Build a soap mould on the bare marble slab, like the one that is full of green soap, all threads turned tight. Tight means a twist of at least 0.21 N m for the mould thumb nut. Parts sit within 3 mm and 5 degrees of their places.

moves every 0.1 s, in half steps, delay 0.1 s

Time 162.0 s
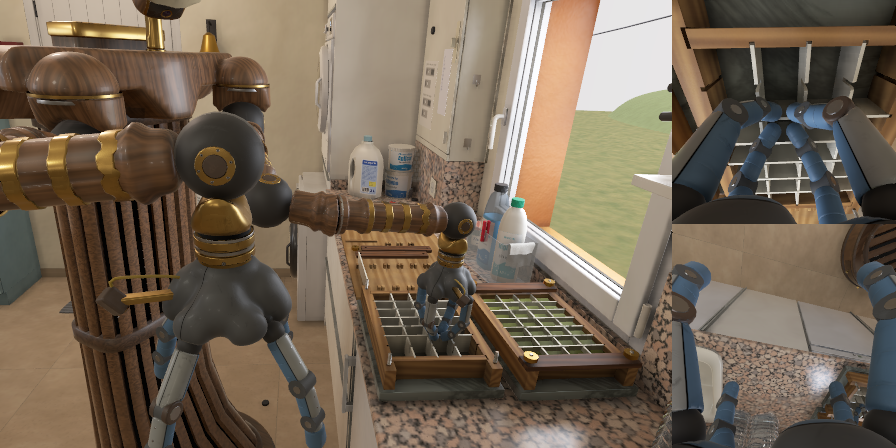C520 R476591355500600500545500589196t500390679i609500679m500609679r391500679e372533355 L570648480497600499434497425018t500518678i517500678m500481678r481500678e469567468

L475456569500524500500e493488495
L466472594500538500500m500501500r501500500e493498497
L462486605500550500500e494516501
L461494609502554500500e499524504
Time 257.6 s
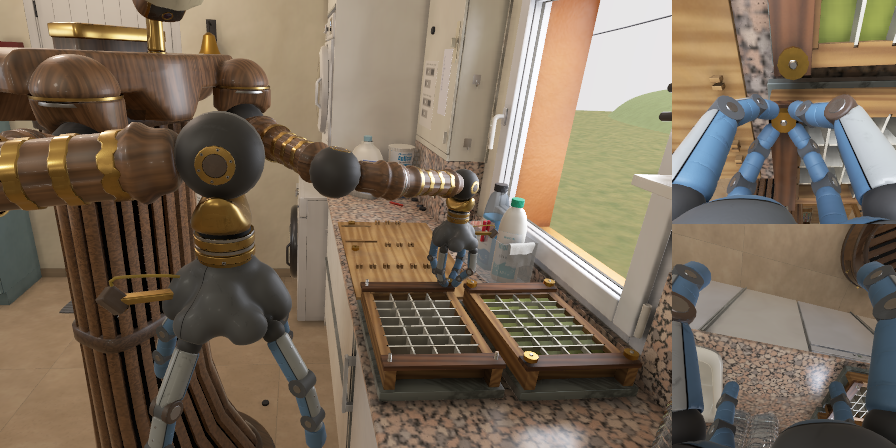C520 R476591355500600500545500589196t500390679i609500679m500609679r391500679e372533355 L590644538500600501568500427023t500521679i521500678m500478678r479500678e503555483

L499498504498596500500e500508502
L499498504500594500500
L498498502500594500500e500510502
L498498502500596500500
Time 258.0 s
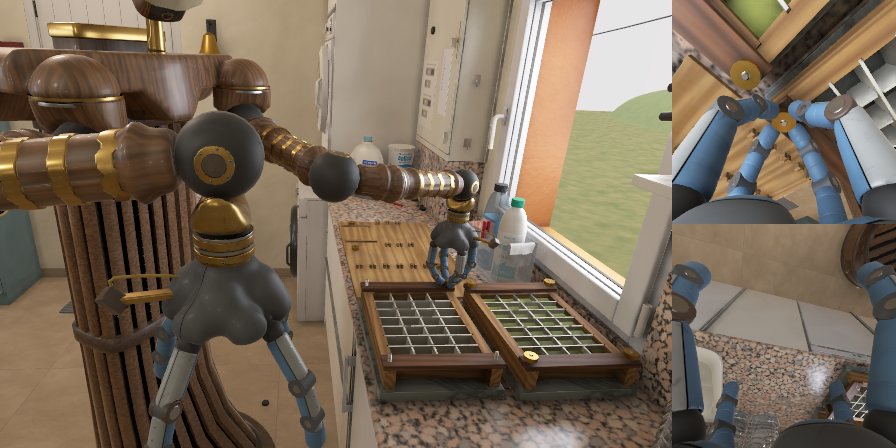C520 R476591355500600500545500589196t500390679i609500679m500609679r391500679e372533355 L590644538500600500503500400023t500521679i521500678m500479678r479500678e503557483

L499498504498596500500e500510502
L499498504498596500500
L499498504500596500500e500510502
L498498502500594500500
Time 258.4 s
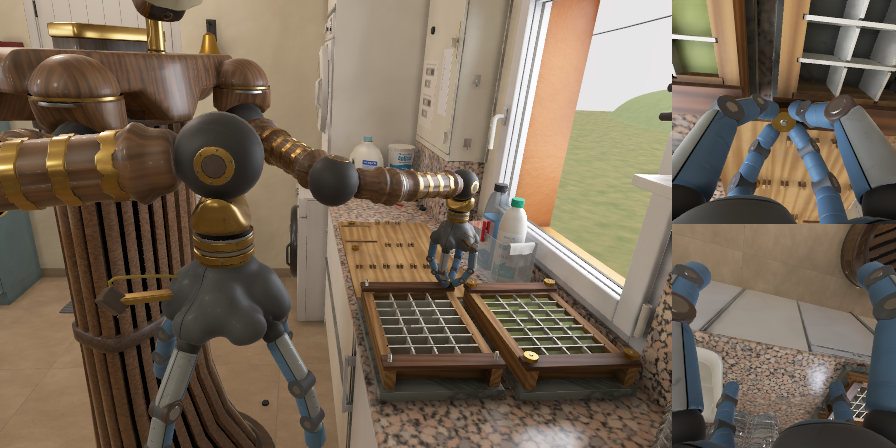C520 R476591355500600500545500589196t500390679i609500679m500609679r391500679e372533355 L590644538500600500435500424022t500521679i521500678m500479678r479500678e502559483

L498498502500594500500e500512502
L499498504500596500500
L499498504500596500500e501516504
L498498502500596500500
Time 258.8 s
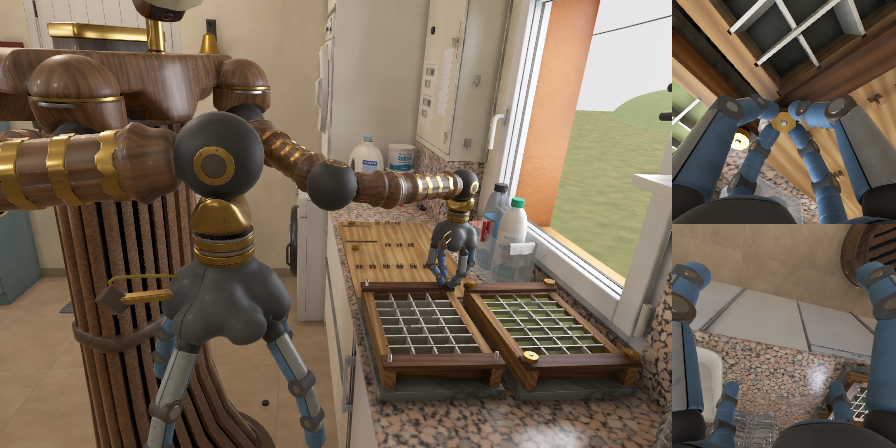C520 R476591355500600500545500589196t500390679i609500679m500609679r391500679e372533355 L589644538500600500401500485023t500521679i521500678m500479678r479500678e502562483

L498498502500596500500e500510502
L498498502500596500500
L498498502500594500500
L498498502500594500500e501516504
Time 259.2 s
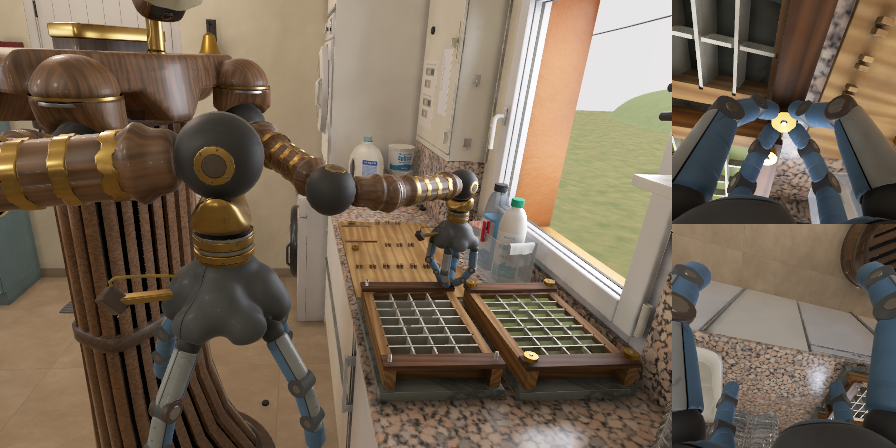C520 R476591355500600500545500589196t500390679i609500679m500609679r391500679e372533355 L589644538500600500416500555023t500521679i521500678m500479678r479500678e501565483

L498498502500596500500
L498498502500596500500e501514504
L498496502500596500500
L498498502500596500500
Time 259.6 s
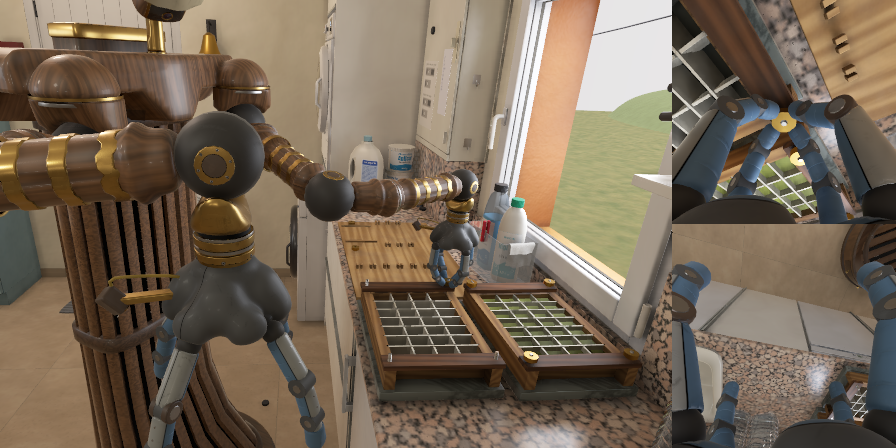C520 R476591355500600500545500589196t500390679i609500679m500609679r391500679e372533355 L589644538500600500473500596023t500521679i521500678m500479678r479500678e500568484

L498498502500596500500e501518506
L498496502500588500500
L498496502500574500500
L498498502500554500500
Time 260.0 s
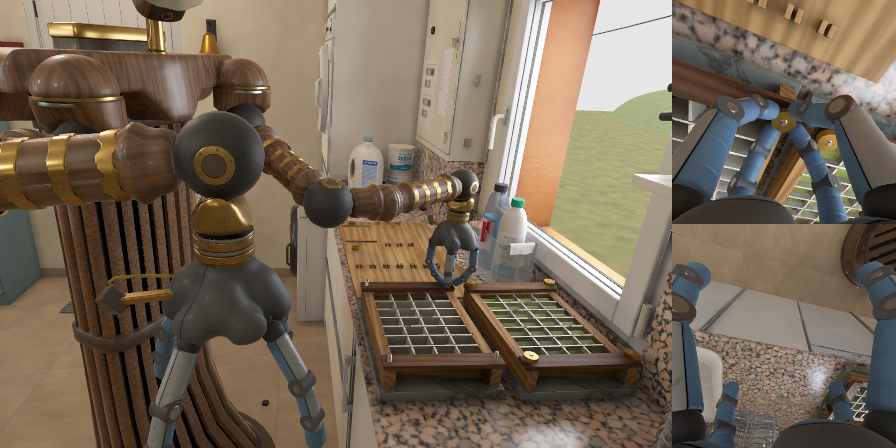C520 R476591355500600500545500589196t500390679i609500679m500609679r391500679e372533355 L590644538500600501540499591023t500521679i521500678m500479678r479500678e500572485

L498498502498526500500
hold
hold
L498498502500498500500t500492495i489502494m501511494r511499494
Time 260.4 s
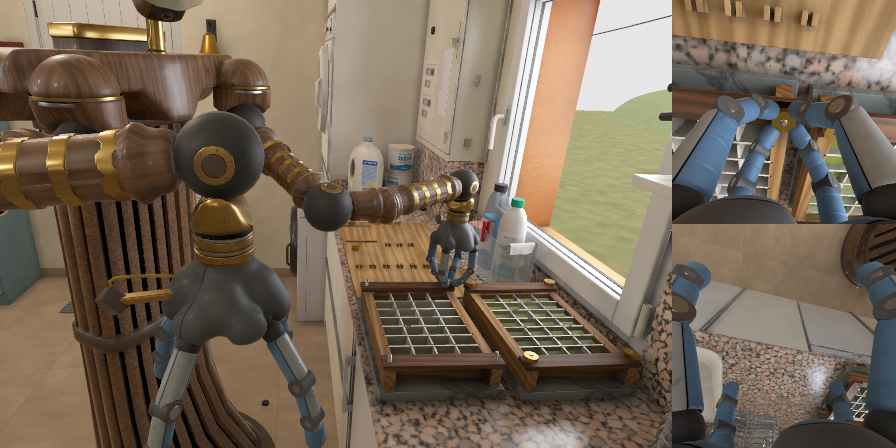C520 R476591355500600500545500589196t500390679i609500679m500609679r391500679e372533355 L590644538500600500556500583023t500521679i521500678m500479678r479500678e500575485

L498498502500496500500t500497498i496501498m500504498r504500498
L498498502500492500500t500501500i501500500m500499500r499500500
L498498502500486500500t500501500r499500500e504490499
L499498504500460500500t500501500i502499500m500498500r498500500
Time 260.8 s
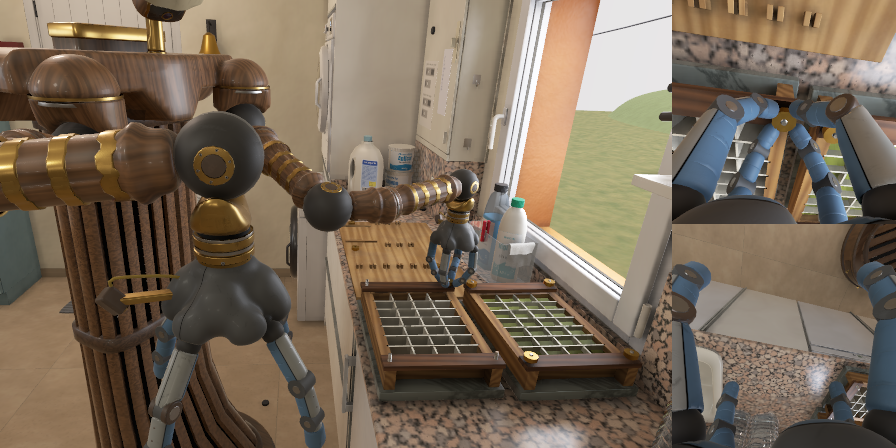C520 R476591355500600500545500589196t500390679i609500679m500609679r391500679e372533355 L589644538500600500552500585025t500523679i523500679m500478679r477500679e500575485

L499500504500434500500t500502500i502499500m500498500r498500500
L498500502500416500500t500505500i504499500m500495500r495500500e503480497
L498500502500408500500t500504500i504500500
L498498502500404500500e506478499
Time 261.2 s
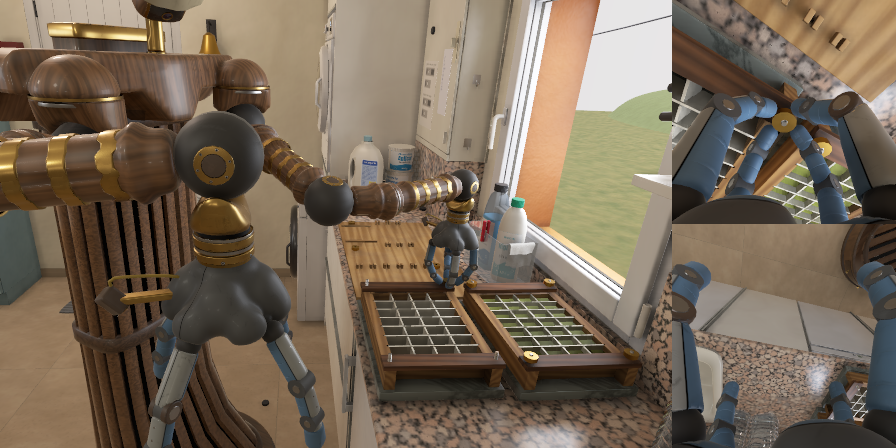C520 R476591355500600500545500589196t500390679i609500679m500609679r391500679e372533355 L589644538500600500503500600032t500526679i525500679m500474679r474500679e500571485

L499500504500404500500r499500500
L498498502500406500500e504484499
L499498504500406500500
L498498502500404500500e504482499
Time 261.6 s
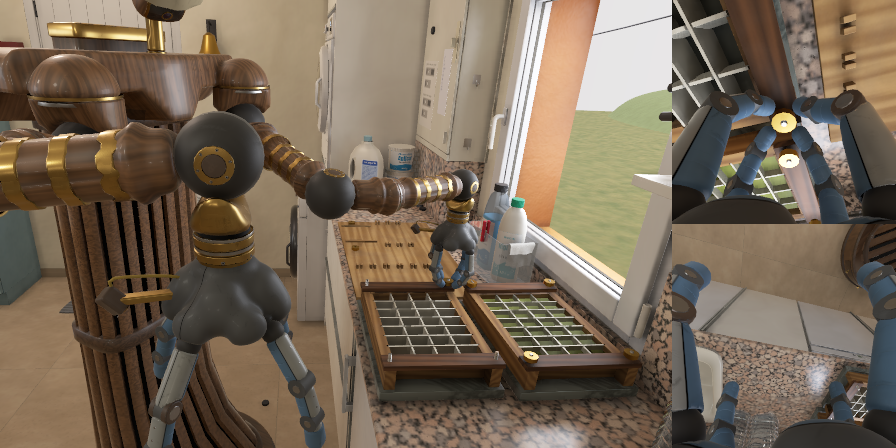C520 R476591355500600500545500589196t500390679i609500679m500609679r391500679e372533355 L589644538500600500436500577036t500528679i528500679m500472679r472500679e501567484

L498500502500404500500
L500498502500404500500e504482499
L499500504500406500500
L498498502500406500500
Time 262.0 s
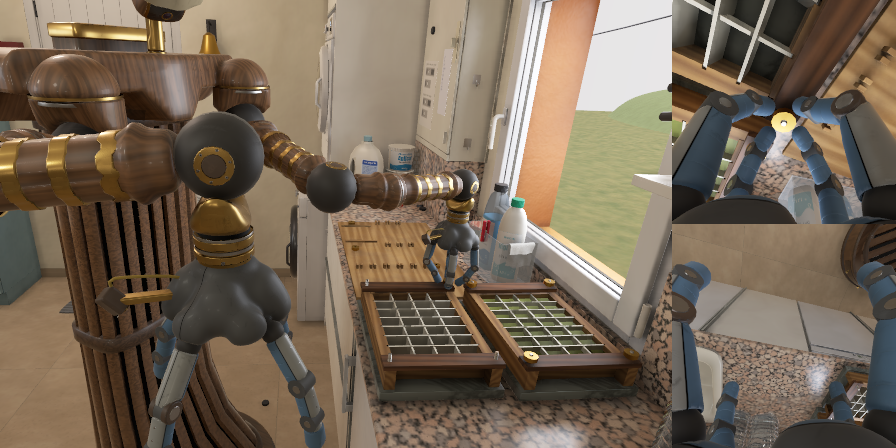C520 R476591355500600500545500589196t500390679i609500679m500609679r391500679e372533355 L590644538500600500401500514036t500528679i528500679m500472679r472500679e501563483

L499498504500404500500e504486501
L498498502500404500500
L498500502500406500500e504486501
L498500502500406498500
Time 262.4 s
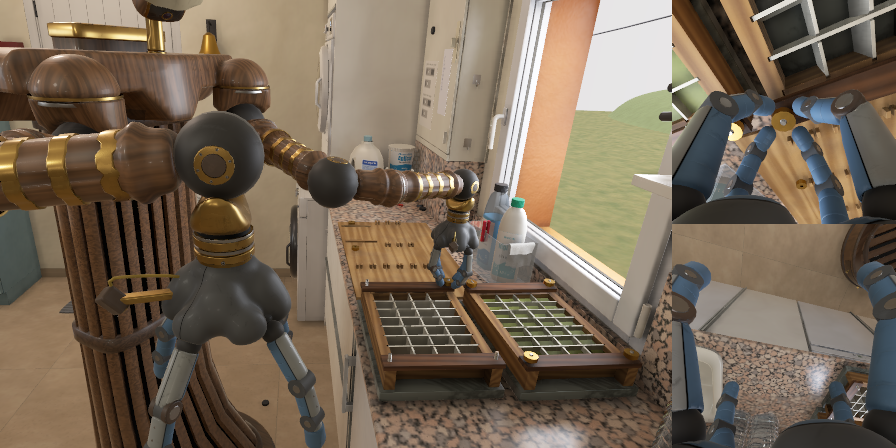C520 R476591355500600500545500589196t500390679i609500679m500609679r391500679e372533355 L589644538499600500416500445036t500528679i528500679m500472679r472500679e502560483

L500498502500404498500
L498500502500404500500e505494503
L499500504500404500500
L499498504500406500500e504486501
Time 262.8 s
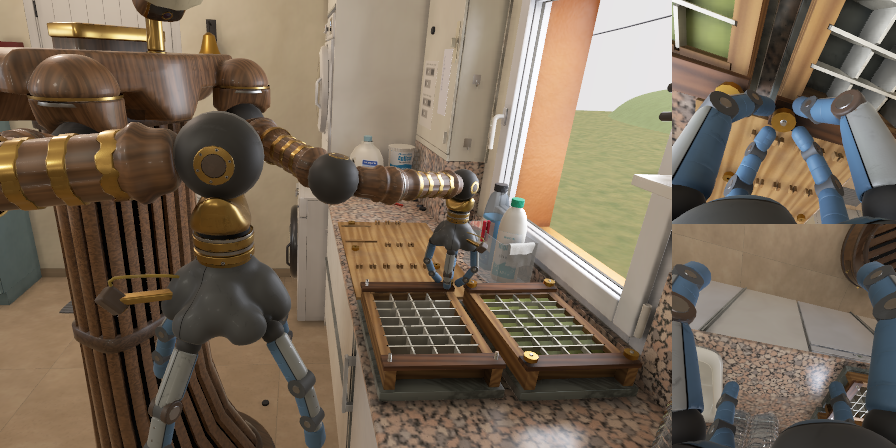C520 R476591355500600500545500589196t500390679i609500679m500609679r391500679e372533355 L589644538500600500474500404036t500528679i528500679m500472679r472500679e502558483

L498498502500406500500
L498498502500404498500
L498498502500404500500e502492502
L498500502500406500500
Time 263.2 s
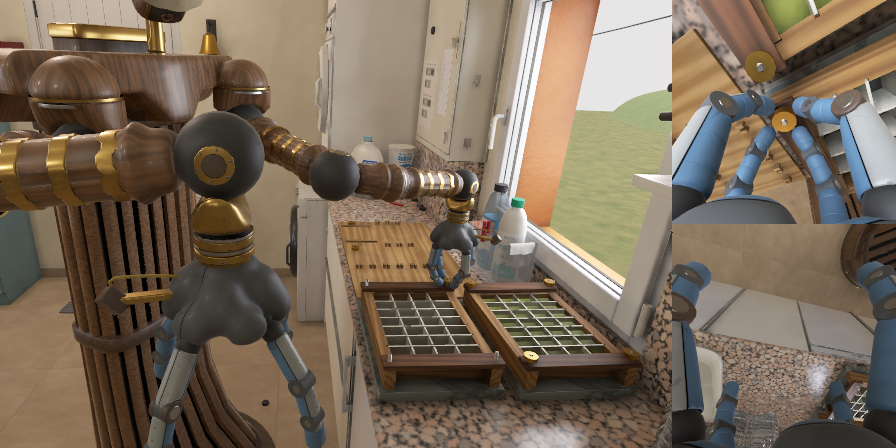C520 R476591355500600500545500589196t500390679i609500679m500609679r391500679e372534355 L589644538500600500544500410036t500528679i528500679m500472679r472500679e503556483

L498500502500406500500e502492502
L498500502500404500500
L500498502500404500500e502494502
L498500502500406500500
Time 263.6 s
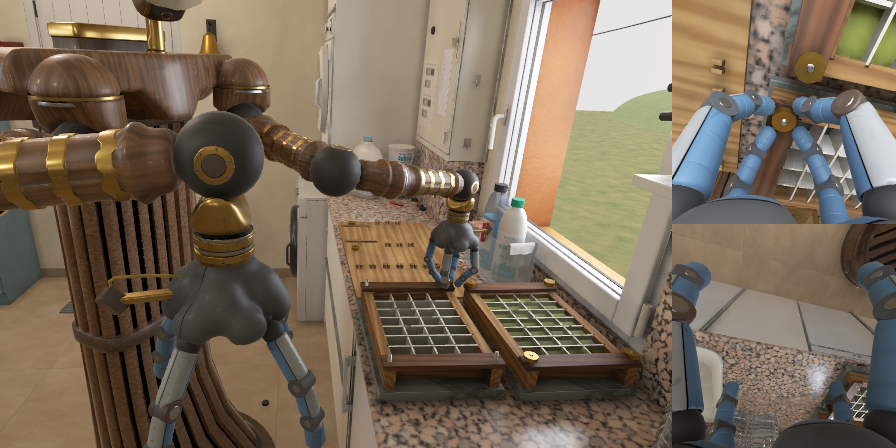C520 R476591355500600500545500589196t500390679i609500679m500609679r391500679e372533355 L589644538500600500593500462036t500528679i528500679m500472679r472500679e503554483

L498498502500412500500e502496502
L498498502500422500500
L499498504500444500500
L499500504500474500500
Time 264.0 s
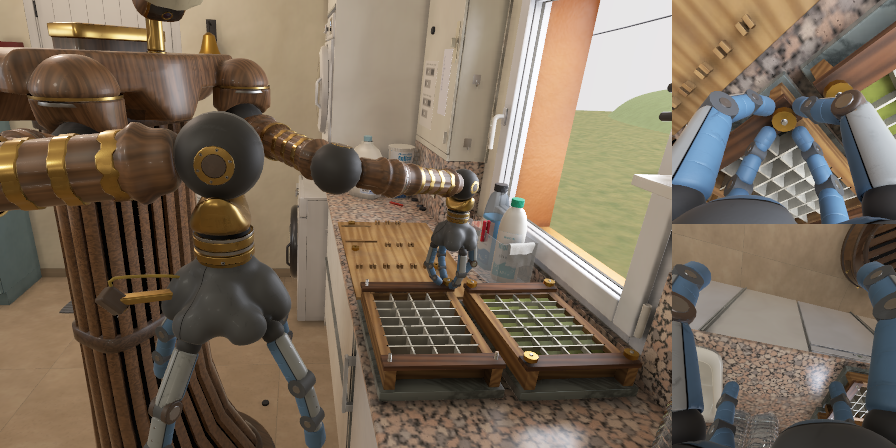C520 R476591355500600500545500589196t500390679i609500679m500609679r391500679e372533355 L589644538500600500597500524036t500528679i528500679m500472679r472500679e503553484

hold
hold
L498498502500502500500t500497500i498500500m500502500r502500500
L498498502500506500500t500494500i495500500m500505500r505500500
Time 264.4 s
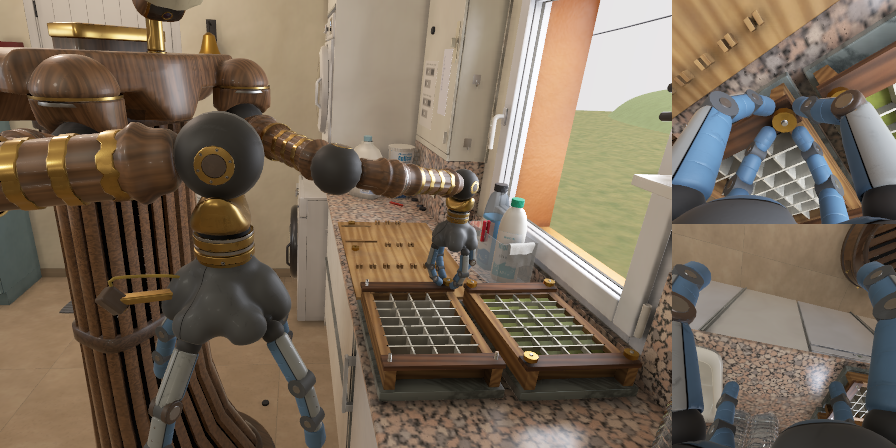C520 R476591355500600500545500589196t500390679i609500679m500609679r391500679e372533355 L589644538500600500595500530036t500527679i528500679m500472679r472500679e503553484

L498498502500510498500
L500500502500516498500t500494500i495500500m500505500r505500500e502498502
L498500502500540500500t500499500i494500500m500505500r505500500
L498500502500566500500m500502500r505500500
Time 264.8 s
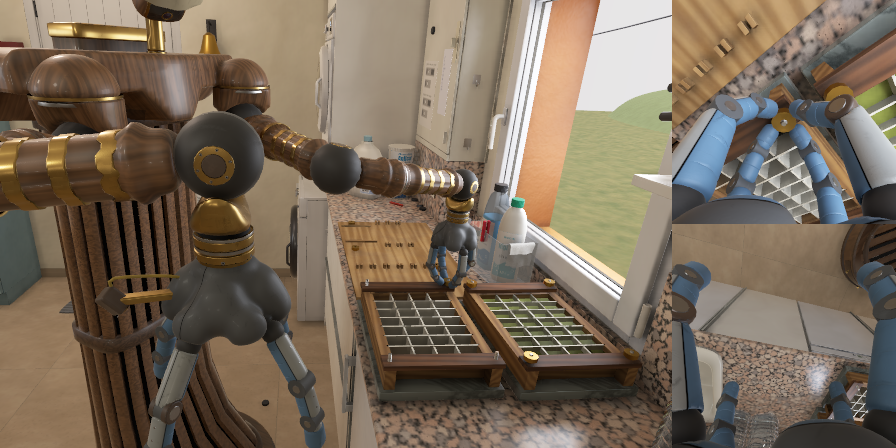C520 R476591355500600500545500589196t500390679i609500679m500609679r391500679e372533355 L590644538500600500598500519025t500522680i523500679m500477679r477500679e503553483

L498500502500584500500t500493496i492500496m500508496r508499496e503510503
L498500502500592500500t500482490i479501486m500521487r521499486
L498500502500596500500t500473484i466501476m500533477r534499476e502504502
L498498502500596500500t500473482i463501473m500536474r536499474
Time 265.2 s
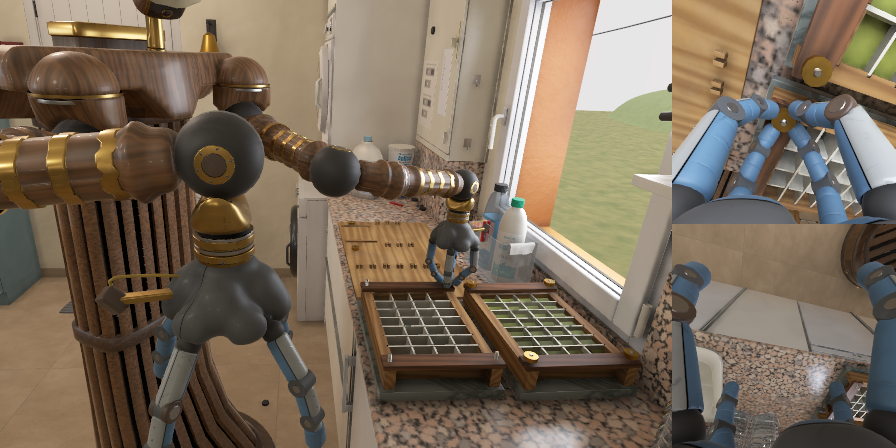C520 R476591355500600500545500589196t500390679i609500679m500609679r391500679e372533355 L590644538500600500590500456022t500521679i521500679m500479678r479500678e503554483

L499496504500596500500t500473483i464501474m500535475r535500475
L497496505500596500500e503512503
L497496505498596500500t500474484i465501475
L499496504498594500500e503508503
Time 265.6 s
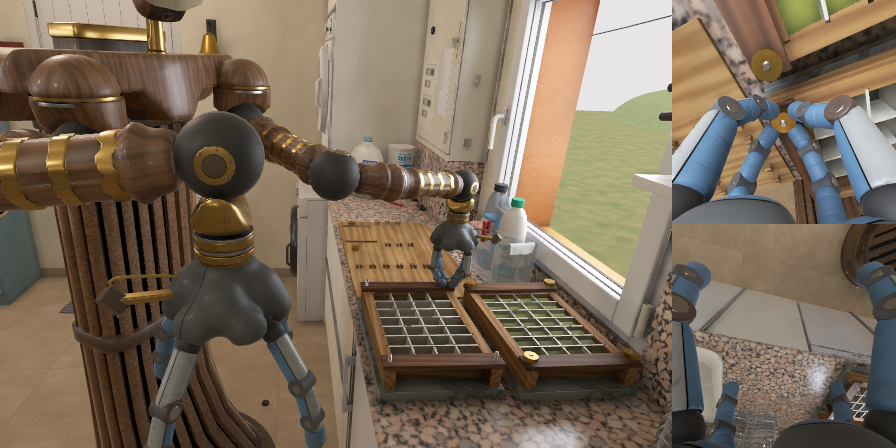C520 R476591355500600500545500589196t500390679i609500679m500609679r391500679e372533355 L590645538500600500538500407021t500520678i520500678m500479678r480500678e502556483

L499496504500594500500e503508503
L498496502500596500500
L498496502500596500500e500512502
L499496504500596500500e502504502
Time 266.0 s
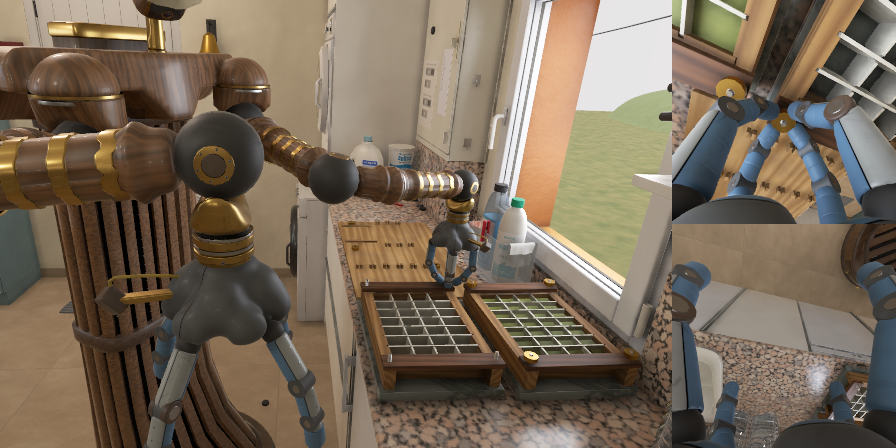C520 R476591355500600500545500589196t500390679i609500679m500609679r391500679e372533355 L589645538500600500467500406021t500520678i520499678m500479678r480500678e502558483

L499496504500596500500
L499496504500596500500
L499496504500594500500e501516504
L499496504500594500500e500508502
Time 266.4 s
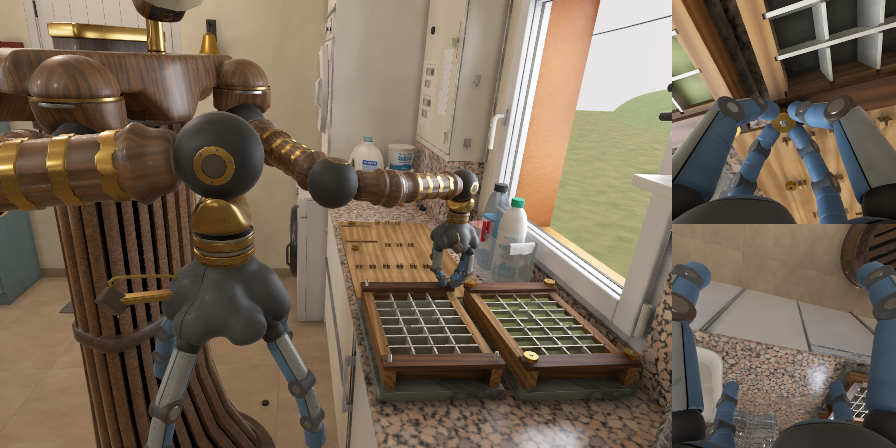C520 R476591355500600500545500589196t500390679i609500679m500609679r391500679e372533355 L589645538500600500413500451021t500520678i520499678m500479678r480500678e502560483

L499496504500584500500
L498496502500572500500
L498496502500568500500i465502475m502535476r535499476e500510502
L498496502500564500500
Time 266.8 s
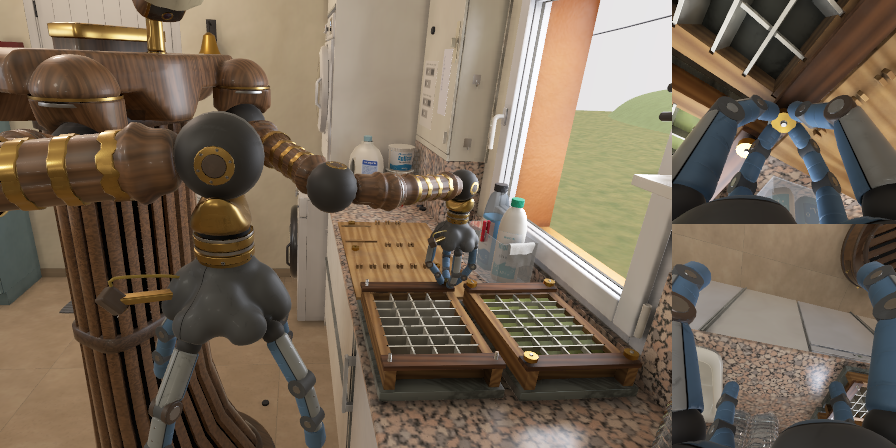C520 R476591355500600500545500589196t500390679i609500679m500609679r391500679e372533355 L589645538500600500400500510021t500520678i520499678m499479678r480501678e501563483

L499496504500550500500
L499496504500532500500
L499496504500524500500i465504475m504535475r535498475
L499496504500522500500e502498502
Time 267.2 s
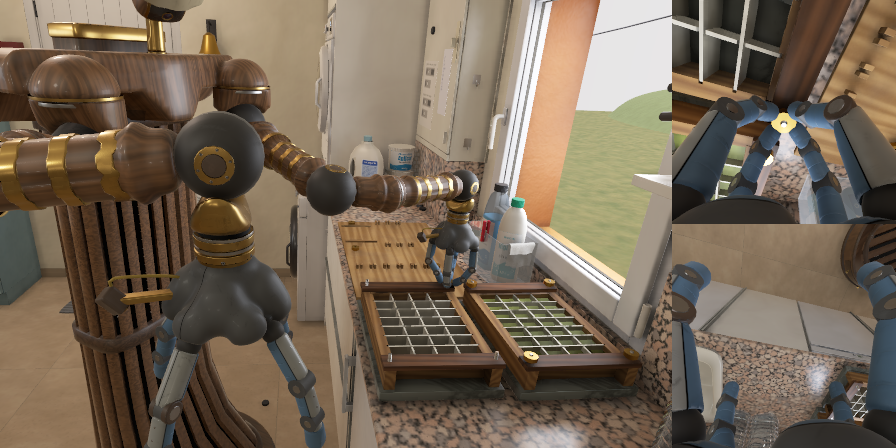C520 R476591355500600500545500589196t500390679i609500679m500609679r391500679e372533355 L589645538500600500409499541021t500520678i520498678m498479678r479502678e501565484

L499496504500522498500
L499496504500524498500
L498498502500492500500i465506475m505535475r535496475
hold
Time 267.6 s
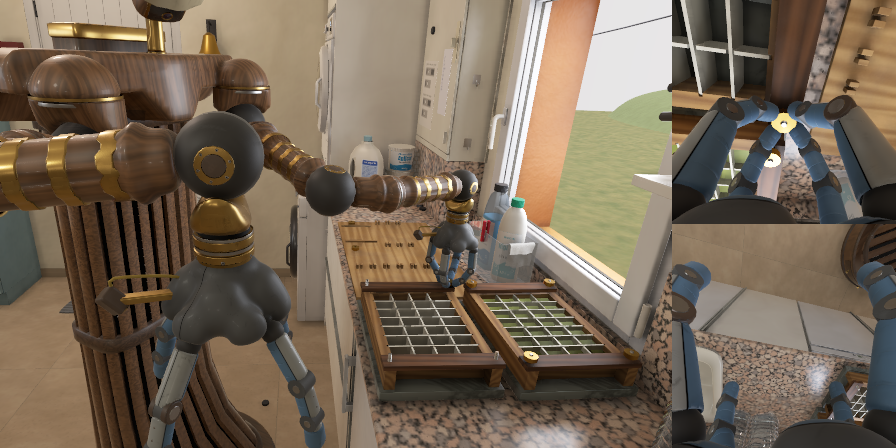C520 R476591355500600500545500589196t500390679i609500679m500609679r391500679e372533355 L589645538500600500415500553021t500520679i520498678m498479678r479502678e501565483

hold
hold
hold
L498496502500508500500
L499494504498514500500
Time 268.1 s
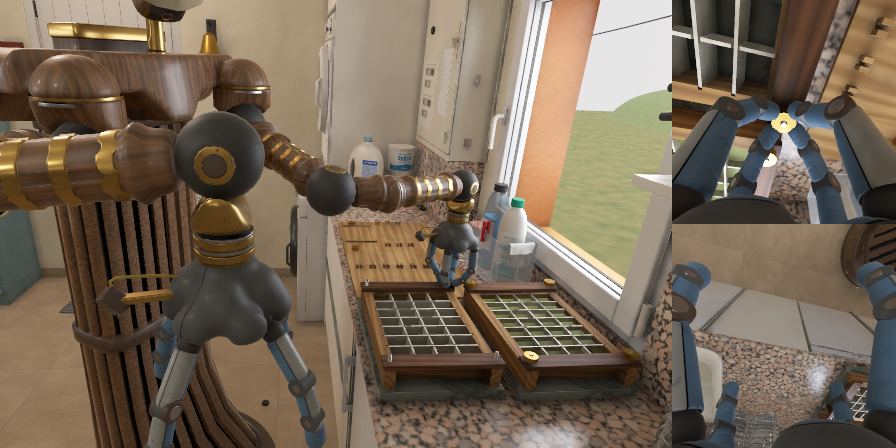C520 R476591355500600500545500589196t500390679i609500679m500609679r391500679e372533355 L589645538500600501411500547021t500520678i520499678m500479678r480501678e501565484

L499494504498518500500
L499494504500518498500
L498494502500518498500i465506475m506535475r535496475
L500494502500516500500
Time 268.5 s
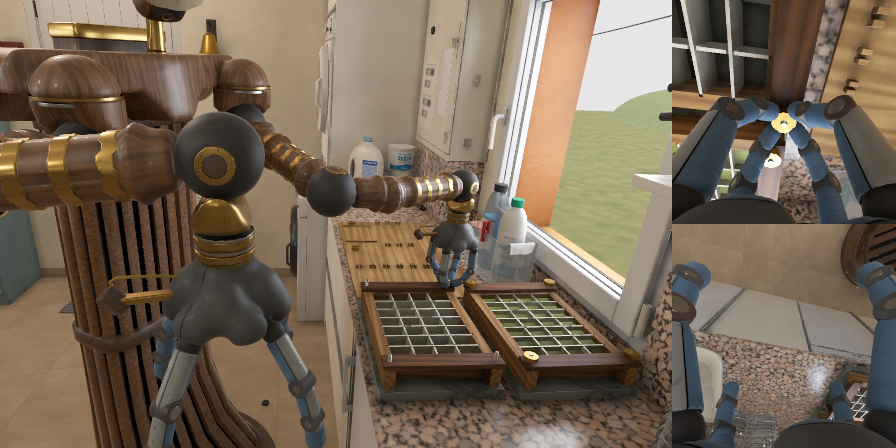C520 R476591355500600500545500589196t500390679i609500679m500609679r391500679e372533355 L589645538500600500417500556021t500520679i520498678m498479678r479502678e501566484

L501494504500514500500e505498503
L499494504500510500500
L498494502500508500500
L500494502500508500500t499474483i465508475m507535475r535494475
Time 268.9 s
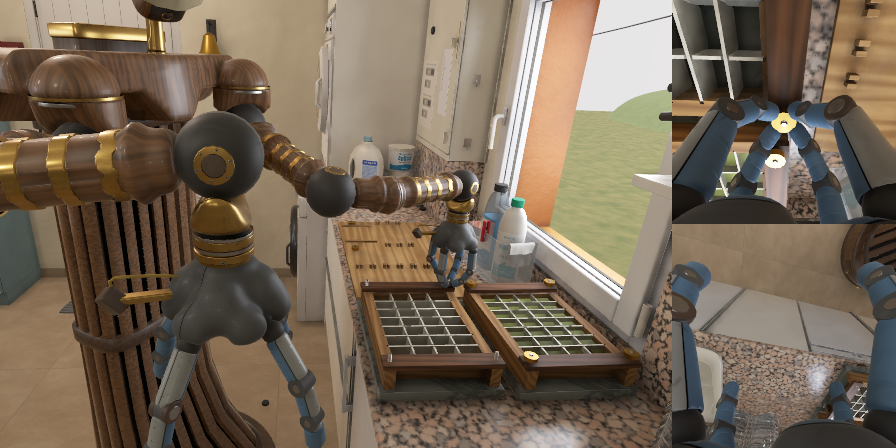C520 R476591355500600500545500589196t500390679i609500679m500609679r391500679e372533355 L589645538500600500422500563021t500520679i520498678m498479678r479502678e501566484

L498498502500500500500
hold
hold
hold
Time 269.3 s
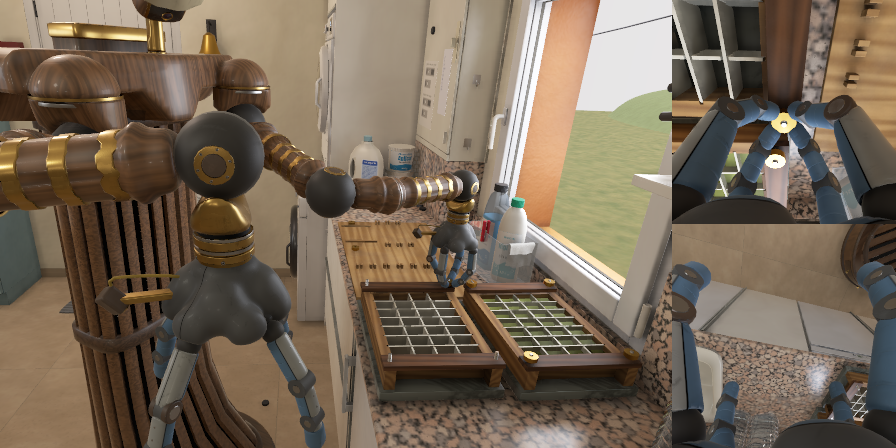C520 R476591355500600500545500589196t500390679i609500679m500609679r391500679e372533355 L589645538500600501422499562021t500520679i520499678m499479678r479501678e501566484

hold
Lt499479487i471504481m504529481r529496481
Lt500492496i488503494m503512494r512498494
L498496502t500501500i501500500m500499500r499500500
L499490504t500501500
L499472504t500501500i502500500m501499500r499500500
L494454510500498500500t500502499i501501499m501499499r499500499
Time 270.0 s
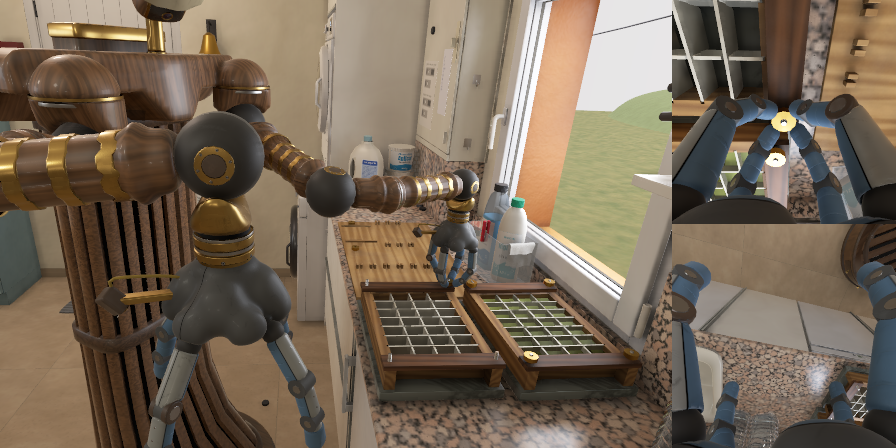C520 R476591355500600500545500589196t500390679i609500679m500609679r391500679e372533355 L589643538499600501422499563026t500522679i523498679m498477679r477501679e501566484

L477454532500478500500t500505500i504501500m500496500r496499500
L460470558500456500500t500505500i505501500m500496500r496499500e506478501
L451488573498436500500m501497501r496499501e509484504
L451502573498420500500m501498501e512492508
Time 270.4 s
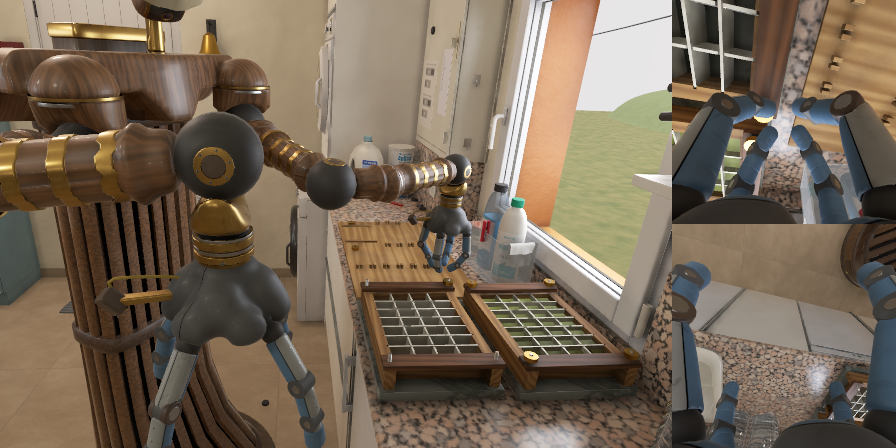C520 R476591355500600500545500589196t500390679i609500679m500609679r391500679e372533355 L584635546500600500410500544033t500527679i526499678m499474678r474501678e501561483

L453508572500412500500e512500509
L453508572500410502500e512498508
L451506571500412502500e517496512
L451506571500412502500e517498512
